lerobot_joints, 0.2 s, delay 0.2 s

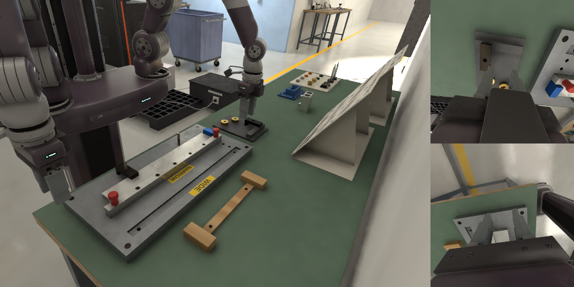R joints 25 11 18 122 0 29 -116, 333 -316 88, 0 0 -100, -100 -1 0, 42. L joints 21 22 23 104 1 32 -24, 401 317 52, -1 -1 -100, -3 -100 1, 36. Torso joints 735. Base. Camera 799 -440 453, -48 69 -54, 80 60 5
{"right_j1.pos": 25.3, "right_j2.pos": 10.8, "right_j3.pos": 18.1, "right_j4.pos": 121.7, "right_j5.pos": 0.4, "right_j6.pos": 29.4, "right_j7.pos": -116.3, "right_grip.pos": 45, "left_j1.pos": 21.0, "left_j2.pos": 21.7, "left_j3.pos": 22.8, "left_j4.pos": 104.0, "left_j5.pos": 1.1, "left_j6.pos": 32.2, "left_j7.pos": -23.7, "left_grip.pos": 38, "t1.pos": 735.1, "forward.pos": 0.0, "left.pos": 0.0, "turn_left.pos": 0.0}

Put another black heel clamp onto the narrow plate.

{"right_j1.pos": 25.3, "right_j2.pos": 10.8, "right_j3.pos": 18.1, "right_j4.pos": 121.8, "right_j5.pos": 0.3, "right_j6.pos": 29.4, "right_j7.pos": -116.2, "right_grip.pos": 45, "left_j1.pos": 26.0, "left_j2.pos": 26.1, "left_j3.pos": 22.1, "left_j4.pos": 99.2, "left_j5.pos": -0.4, "left_j6.pos": 32.8, "left_j7.pos": -27.4, "left_grip.pos": 38, "t1.pos": 735.2, "forward.pos": 0.1, "left.pos": 0.1, "turn_left.pos": 0.0}
